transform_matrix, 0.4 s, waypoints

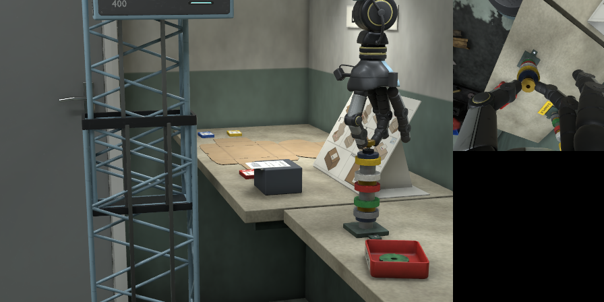R 492 474 224, -1 -1 -100, -47 88 0, 23, tips 0 -25 175, 30 94 177, 0 21 177, -30 95 177. Base. Camera 1917 -149 511, -96 20 -20, 20 98 -1
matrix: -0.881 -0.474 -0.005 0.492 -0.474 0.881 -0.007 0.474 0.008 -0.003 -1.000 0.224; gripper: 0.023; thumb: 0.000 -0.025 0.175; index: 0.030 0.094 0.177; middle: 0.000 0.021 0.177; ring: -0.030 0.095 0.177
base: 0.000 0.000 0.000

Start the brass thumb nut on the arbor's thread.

matrix: -0.936 0.351 -0.002 0.494 0.351 0.936 -0.006 0.475 0.000 -0.006 -1.000 0.222; gripper: 0.008; thumb: 0.000 -0.008 0.169; middle: 0.000 -0.001 0.168
